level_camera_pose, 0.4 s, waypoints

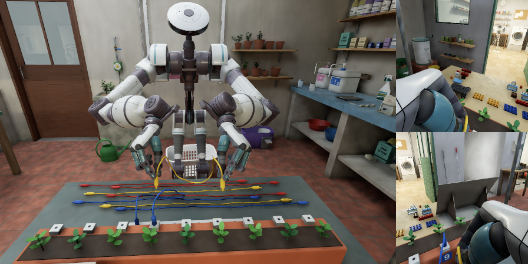R -140 382 564, 34 84 -42, -66 -11 -75, 0, tips 20 50 154, 24 71 155, 8 55 89. L 83 357 521, -35 82 -46, -73 8 68, 0, tips 19 -47 154, 24 -68 156, 9 -54 89. Base. Camera 602, 0 39 92, 100 0 0
R465596391534584458434489425000t500500500i500500500m500500500 L521589380465582454427508568000t500500500i500500500m500500500 B500500500

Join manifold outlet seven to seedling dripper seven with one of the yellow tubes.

R468615380536589472433504425000t501507498i501494498m500500499 L517600367463587467426494567000t503490498i501510497
